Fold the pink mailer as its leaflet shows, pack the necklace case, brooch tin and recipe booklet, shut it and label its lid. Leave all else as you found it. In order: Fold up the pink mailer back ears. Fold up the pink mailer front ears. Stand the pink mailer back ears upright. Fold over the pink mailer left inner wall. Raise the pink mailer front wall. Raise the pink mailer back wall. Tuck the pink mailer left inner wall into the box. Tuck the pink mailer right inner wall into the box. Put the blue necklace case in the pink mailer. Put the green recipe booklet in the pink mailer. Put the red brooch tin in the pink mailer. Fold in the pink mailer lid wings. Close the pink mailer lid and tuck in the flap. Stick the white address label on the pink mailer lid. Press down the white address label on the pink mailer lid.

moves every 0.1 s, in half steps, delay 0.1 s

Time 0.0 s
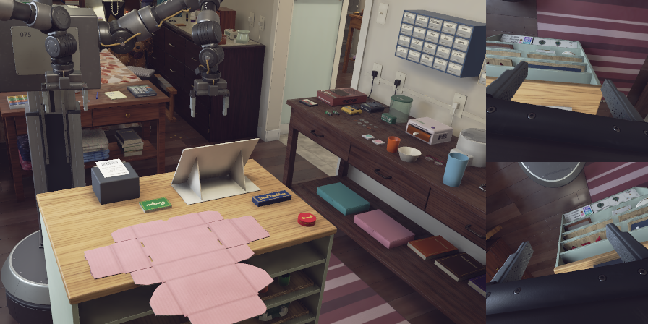C525 R365644644500600500594500534110e322553606 L484652677500600500594500534110e477547728

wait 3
L502498502498498500500
L504498506498496502500
L506498508496494502500
L506500510496492502500
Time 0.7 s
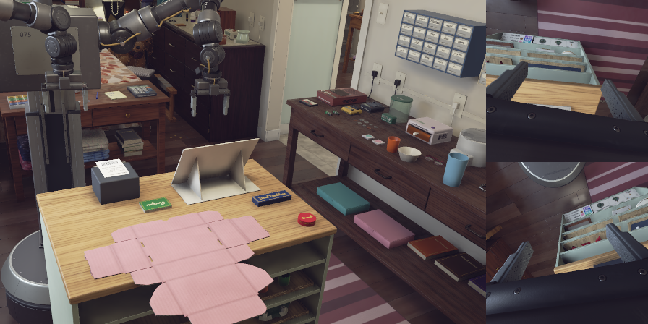C525 R365644644500600500594500534110e322553606 L484652678499600499593501536110e477548731

L508500510494492504500
L508502512494490504500
L508502510492488506500e505524538
L506504510492488506500e507530542
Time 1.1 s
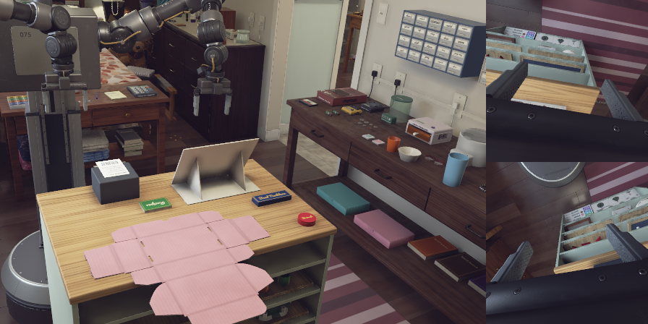C525 R365644644500600500594500534110e322553606 L486652680496600494590506543110e478551737

L504506510490488508500e505532542
L502510510490488508500e505536540
L500512506490488510500e507544540
L498512500490488512500e507546538
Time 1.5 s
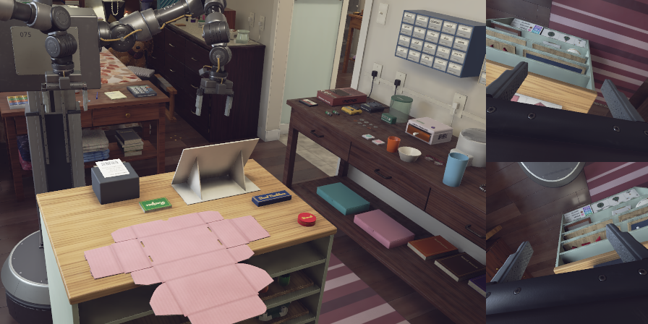C525 R365644644500600500594500534110e322553606 L487654682490599486586515549110e479559746

L494516496489490514500e507550534
L490518492489490514500e509556528
L487520484487492516500e511562524
L483522477487494516500e511560520
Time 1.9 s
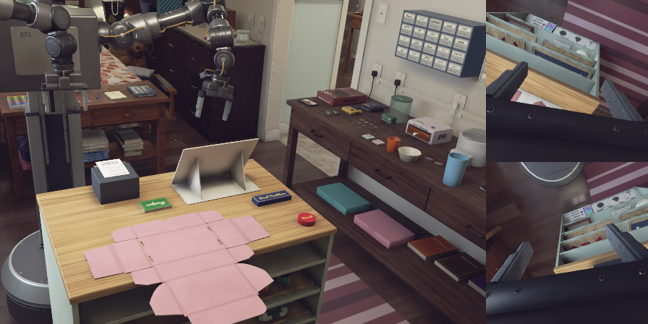C525 R365644644500600500594500534110e322553606 L485658680481595477580529553110e481570752

L479522471489496516500e512564510
L475520465489498518500e514568500
L470518457489500518500e514564490
L468516449489502518500e515560481
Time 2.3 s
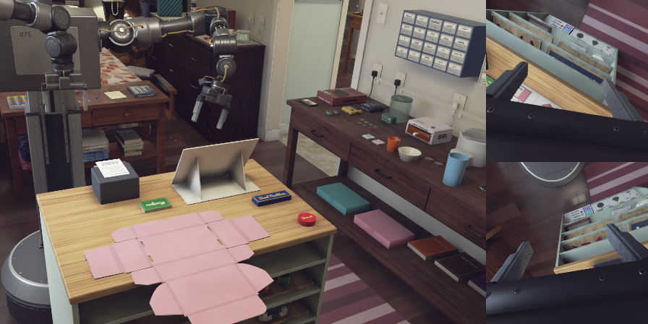C525 R365644644500600500594500534110e322553606 L481661674471591469575541552110e483580753

L464512443489504516500e515560471
L464504437489508514500e515554461
L462500435491510514500
L460496433492512512500
